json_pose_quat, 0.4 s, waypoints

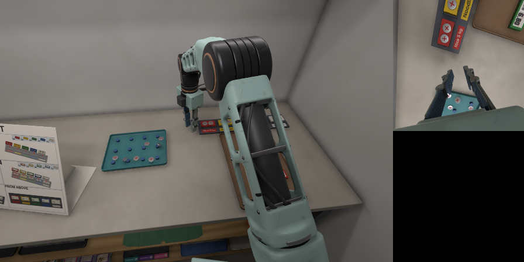R 595 230 82, 0 0 -100, -71 -70 0, 32. Base. Camera 1 144 638, 71 7 -70, 10 -99 0
{"arm": {"position": [0.595, 0.230, 0.082], "rotation": [0.000, -0.922, 0.386, 0.000], "gripper": 0.032}, "base": [0.000, 0.000, 0.000]}

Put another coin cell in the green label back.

{"arm": {"position": [0.525, 0.366, 0.082], "rotation": [0.003, -0.980, 0.198, 0.001]}}
